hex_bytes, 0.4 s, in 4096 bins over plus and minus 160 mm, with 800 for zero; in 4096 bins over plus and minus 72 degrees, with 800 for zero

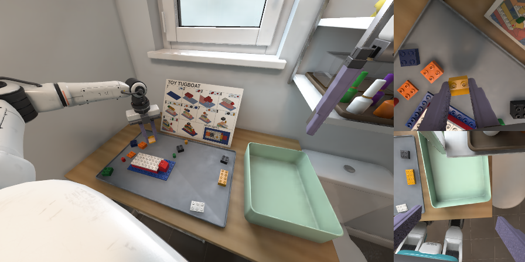R 281 156 161, 0 100 0, 85 0 -52, 128. L -227 449 478, 0 100 1, 90 0 44, 30. Base. Head 31 40. Camera 514, 0 64 77, 100 0 0

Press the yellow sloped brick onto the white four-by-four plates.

80080080080080080000038177974F800803498DB0800800800800800
